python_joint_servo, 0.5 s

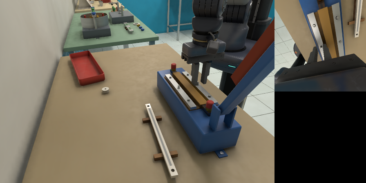R joints -15 38 87 0 56 -46, 503 122 98, -1 0 -100, 87 -49 -1, 21. Torso joints 496. Base. Camera 983 391 399, -54 -65 -54, -74 67 -5
arm.servo_j([-0.266, 0.660, 1.512, 0.007, 0.972, -0.801])
arm.gripper.move(0.021)
torso.move(0.496)
base.move(0.000, 0.000, 0.000)

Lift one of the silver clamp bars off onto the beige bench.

arm.servo_j([-0.260, 0.672, 1.503, 0.006, 0.969, -0.807])
